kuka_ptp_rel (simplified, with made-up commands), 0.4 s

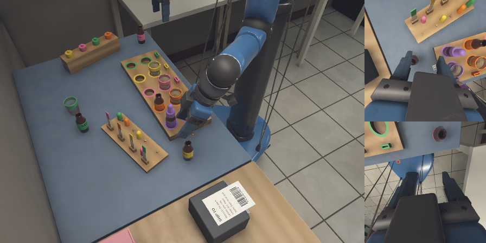R joints -11 -26 138 0 -112 2, 262 -181 144, 0 0 -100, 16 -99 0, 75. L joints 44 -11 120 23 -95 -57, 373 379 127, 42 -14 -90, -30 -95 1, 58. Torso joints 801. Base. Camera 555 880 792, -22 -60 -77, -94 34 0

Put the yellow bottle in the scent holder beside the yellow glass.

R: PTP_REL {A1 0.14, A2 -0.01, A3 -0.02, A4 0.03, A5 0.03, A6 -0.13}
L: PTP_REL {A1 5.99, A2 2.51, A3 -6.77, A4 3.70, A5 1.00, A6 -9.60}
